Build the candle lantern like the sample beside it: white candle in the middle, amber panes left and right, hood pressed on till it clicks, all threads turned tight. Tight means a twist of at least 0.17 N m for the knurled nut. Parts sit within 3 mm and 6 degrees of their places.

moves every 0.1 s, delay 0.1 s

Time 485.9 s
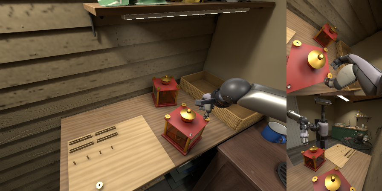C537 R556591344500600500509500600036t513515604i520563605m506563605r491534556e593541256

R445496489500476500500e501511514
R446503493500475500500e495503517
R446510494500475500500e490498519
R446516493500475501500
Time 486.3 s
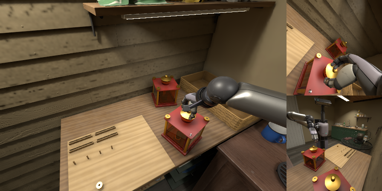C537 R538592340501600500480500598036t513515604i520563605m506563605r491534556e592543261

R447519492500475501500
R448521491500475501500
R449521488500475500500
R450521485500475500500
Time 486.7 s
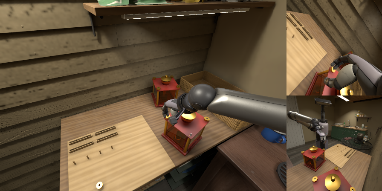C537 R521598338501600500453500588036t513515604i520563605m506563605r491534556e587542268

R451521483500475501500
R452521481500475501500
R454521478500475501500
R455520476500475500500
